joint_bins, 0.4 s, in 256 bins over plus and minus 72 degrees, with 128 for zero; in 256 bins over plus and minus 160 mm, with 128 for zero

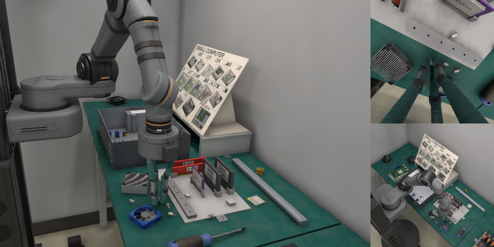R joints 3 70 38 114 -7 32 29, 318 -338 13, 1 0 -100, 94 -35 1, 12. Torso joints 717. Base. Camera 104 -1002 491, 37 86 -35, 93 -37 5

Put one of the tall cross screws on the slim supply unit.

115 135 111 143 121 119 130 18 128 128 128 128
